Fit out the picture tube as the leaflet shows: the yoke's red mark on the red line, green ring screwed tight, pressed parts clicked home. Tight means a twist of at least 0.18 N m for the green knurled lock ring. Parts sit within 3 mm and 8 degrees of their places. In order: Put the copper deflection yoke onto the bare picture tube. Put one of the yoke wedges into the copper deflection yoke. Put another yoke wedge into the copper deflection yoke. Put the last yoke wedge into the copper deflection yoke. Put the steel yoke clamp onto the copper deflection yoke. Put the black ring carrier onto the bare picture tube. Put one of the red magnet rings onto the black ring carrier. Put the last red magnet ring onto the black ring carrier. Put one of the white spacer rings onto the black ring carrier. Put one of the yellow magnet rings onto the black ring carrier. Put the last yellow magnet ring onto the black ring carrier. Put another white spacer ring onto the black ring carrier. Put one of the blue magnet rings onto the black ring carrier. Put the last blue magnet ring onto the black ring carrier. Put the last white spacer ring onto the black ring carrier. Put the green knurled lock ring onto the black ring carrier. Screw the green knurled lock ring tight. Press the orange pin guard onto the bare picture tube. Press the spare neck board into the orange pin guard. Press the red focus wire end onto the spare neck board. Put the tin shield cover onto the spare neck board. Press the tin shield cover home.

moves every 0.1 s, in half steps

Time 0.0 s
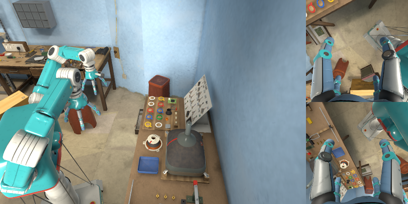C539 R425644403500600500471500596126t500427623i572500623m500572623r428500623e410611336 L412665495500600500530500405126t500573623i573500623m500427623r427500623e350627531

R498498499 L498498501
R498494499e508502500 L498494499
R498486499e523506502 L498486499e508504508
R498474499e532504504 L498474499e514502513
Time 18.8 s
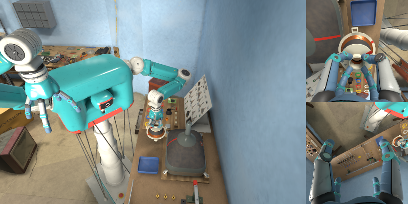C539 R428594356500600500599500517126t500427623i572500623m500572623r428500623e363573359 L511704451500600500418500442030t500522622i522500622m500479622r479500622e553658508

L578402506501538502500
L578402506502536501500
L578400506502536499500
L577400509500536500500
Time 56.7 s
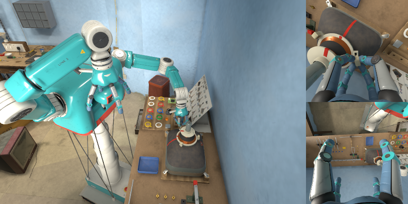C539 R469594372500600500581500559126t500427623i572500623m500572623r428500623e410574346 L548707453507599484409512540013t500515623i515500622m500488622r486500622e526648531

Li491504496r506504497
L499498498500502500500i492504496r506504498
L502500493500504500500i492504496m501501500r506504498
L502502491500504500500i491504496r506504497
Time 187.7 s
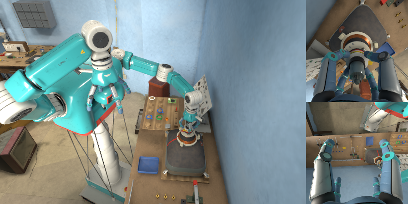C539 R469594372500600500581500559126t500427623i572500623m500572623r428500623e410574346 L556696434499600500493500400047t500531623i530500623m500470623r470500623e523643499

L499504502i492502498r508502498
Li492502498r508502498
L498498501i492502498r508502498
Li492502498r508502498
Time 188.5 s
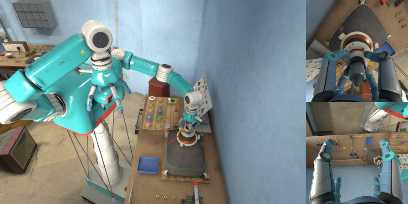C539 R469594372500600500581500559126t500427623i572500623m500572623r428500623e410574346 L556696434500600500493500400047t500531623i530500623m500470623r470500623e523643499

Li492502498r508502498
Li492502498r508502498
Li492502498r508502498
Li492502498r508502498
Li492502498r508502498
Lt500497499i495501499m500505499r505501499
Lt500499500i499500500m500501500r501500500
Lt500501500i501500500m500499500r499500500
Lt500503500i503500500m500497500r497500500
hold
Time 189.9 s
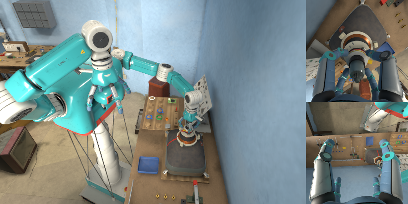C539 R469594372500600500581500559126t500427623i572500623m500572623r428500623e410574346 L556693434499600500494500400059t500537623i536500623m500464623r464500623e523642499

L489410513500476500500
L476416533500470500500
L459456565500470500500
L445498589500470500500
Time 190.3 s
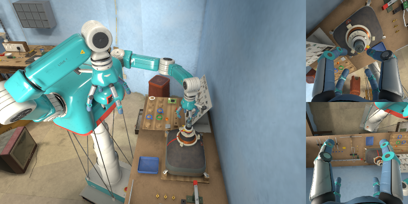C539 R469594371500600500581500559126t500427623i572500623m500572623r428500623e410574346 L551678442500600500514500401063t500538623i539500623m500462623r462500623e526636510

L439532597500468500500e510520617
L438556593501466502500
L439572590501466502500
L440576588501468502500
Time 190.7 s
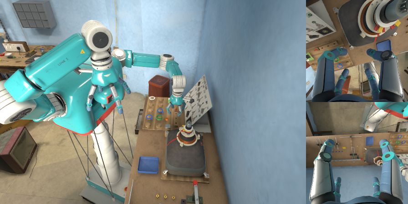C539 R469594372500600500581500559126t500427623i572500623m500572623r428500623e410574346 L538690463500600500538500408064t500538623i539500623m500462623r462500623e527643534

L442574587500468500500
L442574586500468500500
L440574586501468502500
L440574586501466502500e454538584
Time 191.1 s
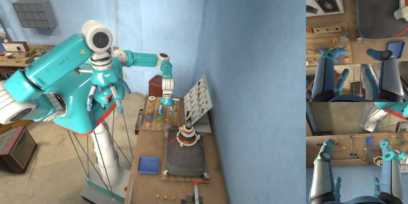C539 R469594372500600500581500559126t500427623i572500623m500572623r428500623e410574346 L525707482499600499560500420064t500538623i539500623m500462623r462500623e520651555

L442576587502466499500e449536582
L442576587502468499500
L444574585500468500500
L442574587500468500500
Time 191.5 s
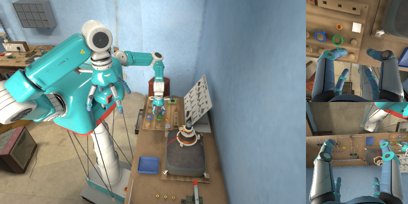C539 R469594372500600500581500559126t500427623i572500623m500572623r428500623e410574346 L513724501499600500578500438064t500538623i539500623m500462623r462500623e508657572

L440574588500468500500
L444574585500468500500
L449578580500468500500
L453580572500468500500
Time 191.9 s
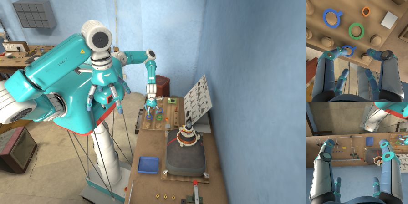C539 R469594372500600500581500559126t500427623i572500623m500572623r428500623e410574346 L500742520499600499591500459064t500538623i539500623m500462623r462500623e494658586

L469572547500474500500
L487556520502482499500
L497530503
L500508500500498500500
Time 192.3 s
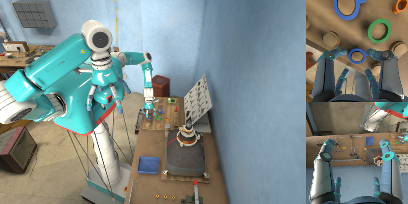C539 R469594372500600500581500559126t500427623i572500623m500572623r428500623e410574346 L496754526499600500596501473064t500538623i539500623m500462623r462500623e488663588

hold
hold
hold
hold
hold
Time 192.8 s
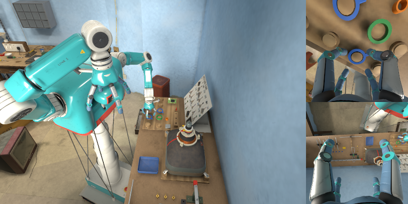C539 R469594372500600500581500559126t500427623i572500623m500572623r428500623e410574346 L496754526499600500596501473064t500538623i539500623m500462623r462500623e488663588

L501498498
hold
hold
hold
L496514501
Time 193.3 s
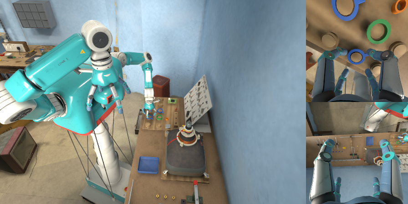C539 R469594372500600500581500559126t500427623i572500623m500572623r428500623e410574346 L497755526499600500596501473064t500538623i539500623m500462623r462500623e488663588

L494530500
L494532500e499520490
L496526501
L500514500
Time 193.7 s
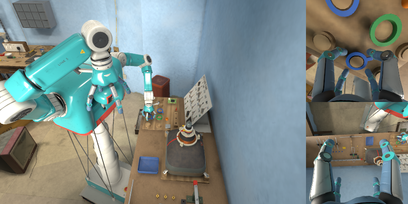C539 R469594372500600500581500559126t500427623i572500623m500572623r428500623e410574346 L496762526499600500596501473064t500538623i539500623m500462623r462500623e488667586

hold
hold
Lt500496500i496500500m500504500r504500500
Li495500500m500505500
Lt500496500r504500500
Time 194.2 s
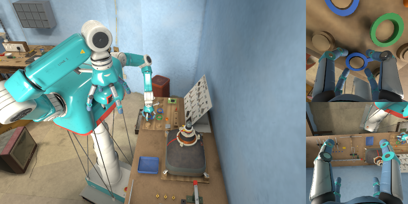C539 R469594372500600500581500559126t500427623i572500623m500572623r428500623e410574346 L496762526499600500596501473058t500535623i536500623m500465623r464500623e488668586

Lt500496500i495500500m500504500r504500500
Lt500496500i495500500m500504500r504500500
Lt500496500m500504500r504500500
Lt500500501i499500500m500501500r501500500
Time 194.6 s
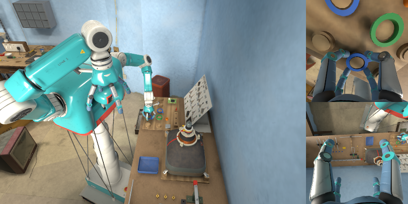C539 R469594372500600500581500559126t500427623i572500623m500572623r428500623e410574346 L496762526499600500596501473050t500532623i531500623m500468623r468500623e488668586

Lt500497499i495500499m500505499r505500499
Lt500493498i490500497m500510497r510500497
hold
Lt500493498i490500497m500510497r510500497
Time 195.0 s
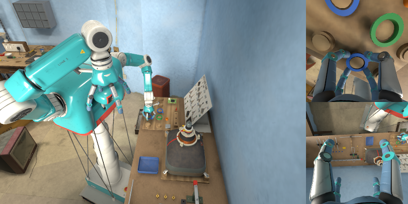C539 R469594372500600500581500559126t500427623i572500623m500572623r428500623e410574346 L496762526499600500596501473047t500530623i530500623m500470622r469500622e488668586

Lm500509498r509500498
hold
hold
L500474500500508500500
L500448500499518498500
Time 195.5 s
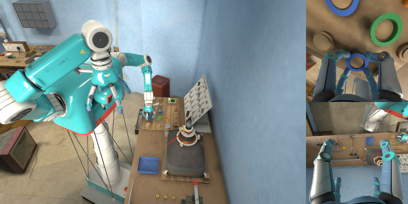C539 R469594372500600500581500559126t500427623i572500623m500572623r428500623e410574346 L496760526499600500595501470047t500530623i530500623m500470623r469500623e488667586

L503424497497534497500
L507408488497552497500
L520410468499562496500
L532420448499562496500
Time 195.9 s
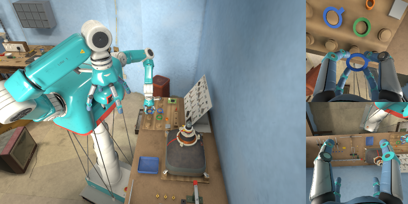C539 R468594372500600500581500559126t500427623i572500623m500572623r428500623e410574346 L498742522502600498579497439047t500530623i530500623m500470623r469500623e493655588

L541426435497564495500
L544430431497564495500
L546432430498562494500e554482453
L546430430500564494500
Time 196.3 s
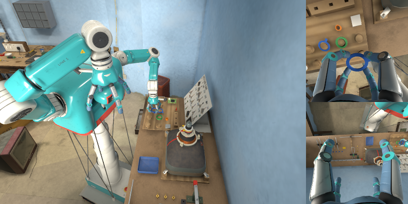C539 R469594372500600500581500559126t500427623i572500623m500572623r428500623e410574346 L508726507505600495541493409047t500530623i530500623m500470623r469500623e504651579

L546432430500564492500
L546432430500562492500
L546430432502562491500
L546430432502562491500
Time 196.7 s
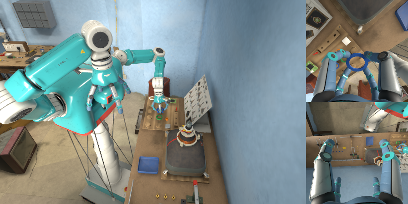C539 R469594372500600500581500559126t500427623i572500623m500572623r428500623e410574346 L518711492508599493493493400047t500530623i530500623m500470623r469500623e514646567

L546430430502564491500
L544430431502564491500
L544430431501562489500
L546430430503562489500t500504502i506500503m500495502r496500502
